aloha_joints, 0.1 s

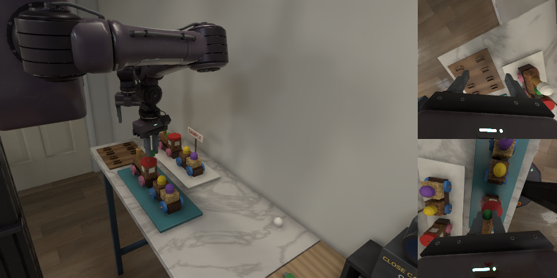R joints 88 3 -109 101 -71 -6 82, 344 46 141, 0 0 -100, -96 -27 0, 20. L joints 99 74 -124 109 -66 -5 4, 390 372 134, -1 0 -100, 87 -49 -1, 80. Torso joints 855. Base. Camera 10 -756 604, 53 73 -43, 82 -57 4
[1.723, 1.295, -2.156, 1.899, -1.144, -0.094, 0.063, 0.73, 1.536, 0.058, -1.908, 1.766, -1.246, -0.103, 1.428, 0.18, 0.855, 0.000, 0.000, 0.000]

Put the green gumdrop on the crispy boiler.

[1.722, 1.293, -2.156, 1.899, -1.142, -0.095, 0.065, 0.73, 1.526, -0.082, -1.918, 1.660, -1.232, -0.081, 1.468, 0.17, 0.856, 0.000, 0.000, 0.000]
